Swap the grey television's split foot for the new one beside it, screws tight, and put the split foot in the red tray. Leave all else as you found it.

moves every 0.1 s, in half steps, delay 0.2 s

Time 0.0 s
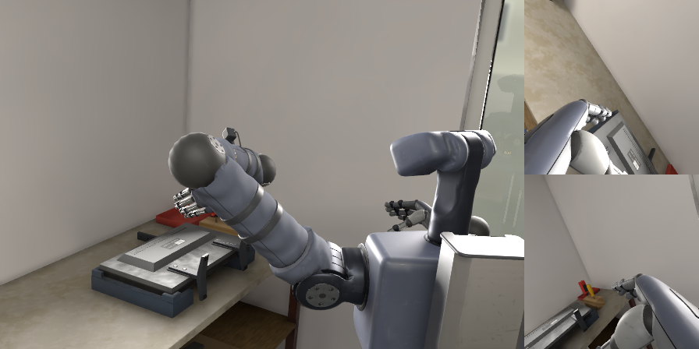C515 R595616590412540527516470594096t515488623i521606624m504606625r487607622l472604602e672675538 L471599574474534590583460539096t515512623i521394624m504394625r487393622l472396602e480554470

hold
R500496500 L500496500
R500488500e500488500 L500488500e500488500
R500476500e501476498 L500476500e500476500
R501466498e501466496 L501466498e500464500
R501458498e499458502 L501458498e500460500
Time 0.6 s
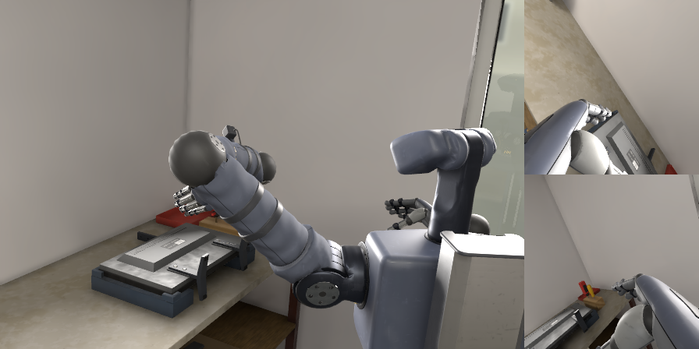C515 R595614590412540527516470594096t515488623i521606624m504606625r487607622l472604602e671674539 L470597574474534590583460539096t515512623i521394624m504394625r487393622l472396602e480553469

R500448500e497452509 L500448500e503456497
R500450500e497452509 L500448500e503458497
R502456501e499458504 L500456500e501460498
R502458501e500460500 L500460500e500460500
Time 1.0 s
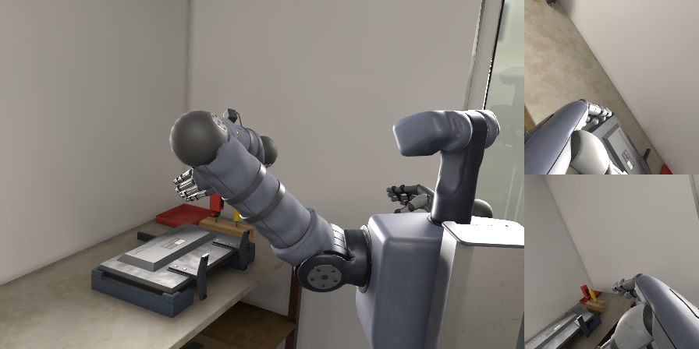C515 R595604590412540527516470594096t515488623i521606624m504606625r487607622l472604602e671665540 L471587574474534590583460539096t515512623i521394624m504394625r487393622l472396602e480545469

R500458500e500458500 L500458500e499458502
R500458500e500458500 L500458500e500458500
R500462500e501460498 L500462500e499460502
R500462500e501460498 L500460500e500460500
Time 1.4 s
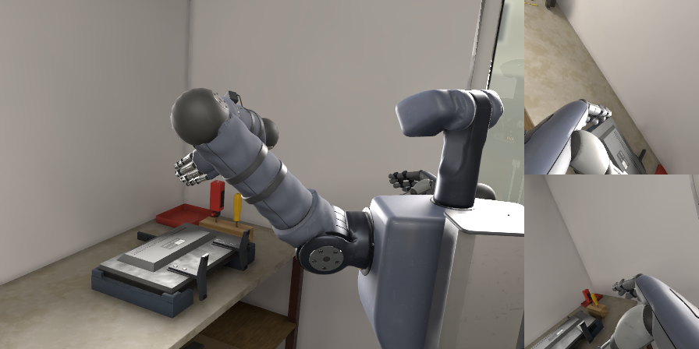C515 R595594590412540527516470594096t515488623i521606624m504606625r487607622l472604602e671655540 L470578574474534590583460539096t515512623i521394624m504394625r487393622l472396602e480536469

R500462500e501462496 L500462500e499460502
R500458500e500458500 L500458500e500458500
R500458500e500458500 L502458501e500458500
R500460500e501460498 L502460501e500460500
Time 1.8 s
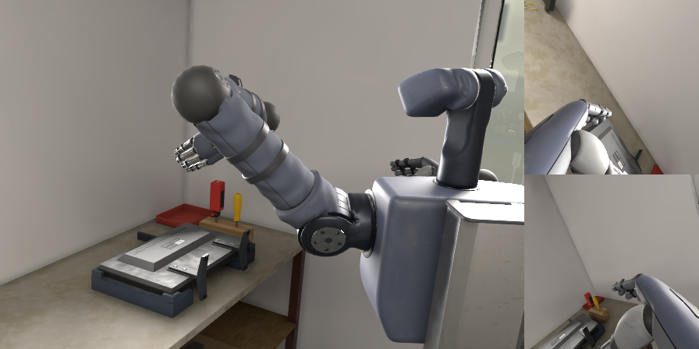C515 R595586590412540527516470594096t515488623i521606624m504606625r487607622l472604602e671647540 L470569574474534590583460539096t515512623i521394624m504394625r487393622l472396602e480527469

R501462498e501462498 L501462498e500460500
R501460498e500460500 L501460498e500460500
R500458500e500460500 L500458500e500460500
R500462500e501460498 L500462500e497460501
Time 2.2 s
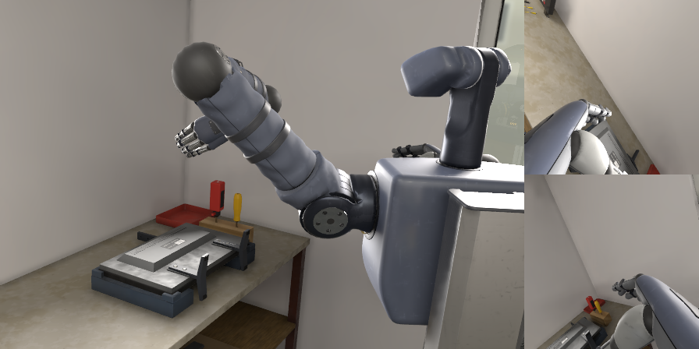C515 R595577590412540527516470594096t515488623i521606624m504606625r487607622l472604602e671638540 L471560574474534590583460539096t515512623i521394624m504394625r487393622l472396602e480518469

R500470500e504466489 L500470500e497462503
R500480500e504476489 L500480500e497470503
hold
hold
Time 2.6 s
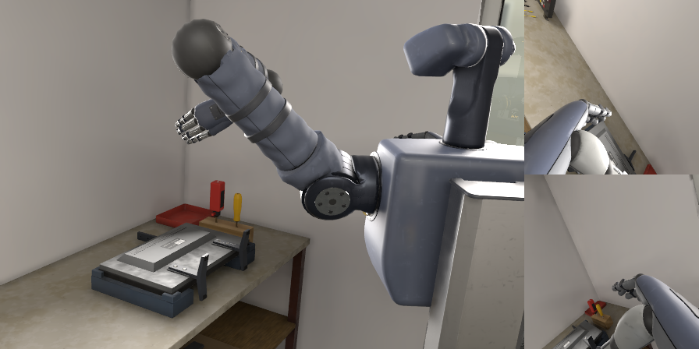C515 R595569590412540527516470594096t515488623i521606624m504606625r487607622l472604602e671629539 L471553574474534590583460539096t515512623i521394624m504394625r487393622l472396602e480509469

hold
hold
hold
hold
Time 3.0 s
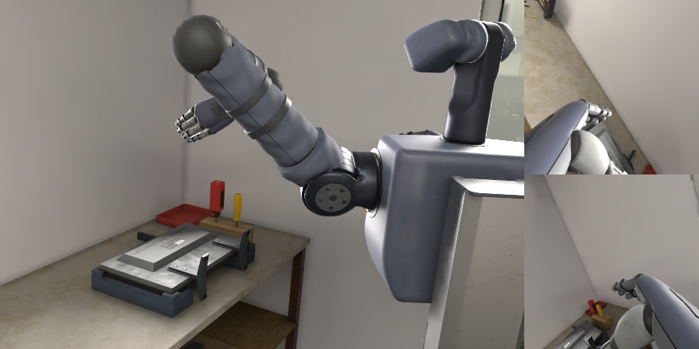C515 R595569590412540527516470594096t515488623i521606624m504606625r487607622l472604602e672628538 L471553574474534590583460539096t515512623i521394624m504394625r487393622l472396602e480507470

L502502501499500497500
L505512504497502495500
L512524508496506488500
L519536513494508481500
L528546518492510474500e484512516
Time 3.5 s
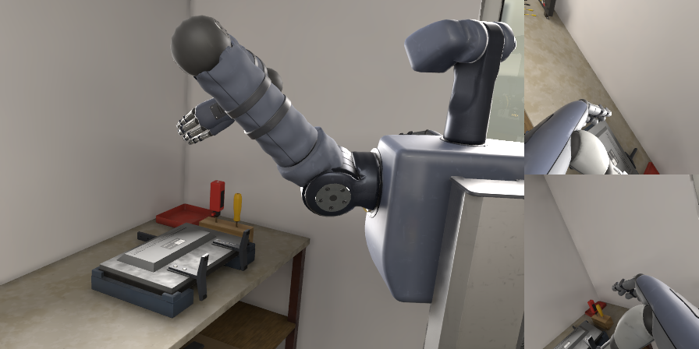C515 R595569590412540527516470594096t515488623i521606624m504606625r487607622l472604602e672628538 L471554574475535590582459539096t515512623i521394624m504394625r487393622l472396602e479508470

L538558519490514467500e483514520
L548564520488516460500e476522521
L558566522488518454500e473530525
L568566523490518448500e470538526
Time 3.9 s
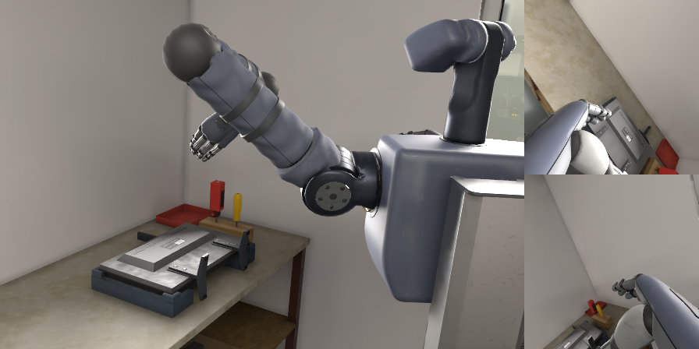C515 R595569590412540527516470594096t515488623i521606624m504606625r487607622l472604602e672628538 L479566578493545589574443535096t515512623i521394624m504394625r487393622l472396602e476511473

L578562524492520442500e468544527
L587554525496520437500e465548528
L592540527498516432500e465554530
L592526529501512427500e466562526
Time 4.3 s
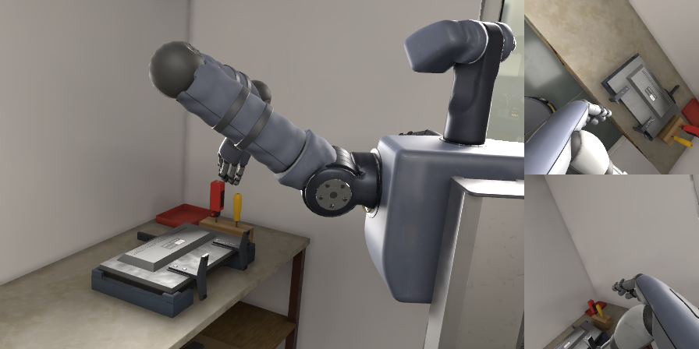C515 R595569590412540527516470594096t515488623i521606624m504606625r487607622l472604602e672628539 L496580583524548584550419531096t515512623i521394624m504394625r487393622l472396602e469518479

L584510532507508422500e467570523
L569496538510502419500e468576521
L550486544510492419500e470582520
L525478551512482420500e474590514
